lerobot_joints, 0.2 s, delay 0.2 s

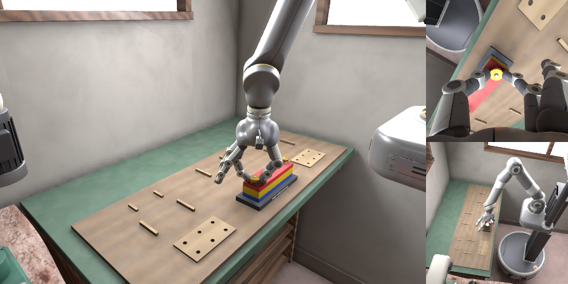R joints -2 34 19 129 -37 24 2, 440 136 100, 0 0 -100, 78 63 0, 22, tips 0 -25 175, 30 99 175, 0 20 177, -30 97 175. Torso joints 825. Base. Camera -1 708 516, 67 -62 -40, -68 -73 0
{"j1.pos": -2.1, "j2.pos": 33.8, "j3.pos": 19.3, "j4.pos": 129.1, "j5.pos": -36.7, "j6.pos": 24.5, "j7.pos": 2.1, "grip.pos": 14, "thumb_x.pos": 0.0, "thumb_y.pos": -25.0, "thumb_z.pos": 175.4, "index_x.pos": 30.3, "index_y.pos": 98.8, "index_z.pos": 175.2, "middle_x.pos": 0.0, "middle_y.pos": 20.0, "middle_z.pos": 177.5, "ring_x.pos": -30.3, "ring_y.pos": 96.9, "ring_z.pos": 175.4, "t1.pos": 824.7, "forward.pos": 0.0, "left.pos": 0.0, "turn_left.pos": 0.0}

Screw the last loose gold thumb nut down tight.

{"j1.pos": -12.1, "j2.pos": 32.4, "j3.pos": 8.3, "j4.pos": 129.0, "j5.pos": -19.3, "j6.pos": 22.3, "j7.pos": 37.6, "grip.pos": 5, "thumb_x.pos": 0.0, "thumb_y.pos": -7.1, "thumb_z.pos": 168.7, "index_x.pos": 30.3, "index_y.pos": 98.5, "index_z.pos": 175.4, "middle_x.pos": 0.0, "middle_y.pos": -7.6, "middle_z.pos": 164.8, "ring_x.pos": -30.3, "ring_y.pos": 95.1, "ring_z.pos": 176.5, "t1.pos": 824.7, "forward.pos": 0.0, "left.pos": 0.0, "turn_left.pos": 0.0}
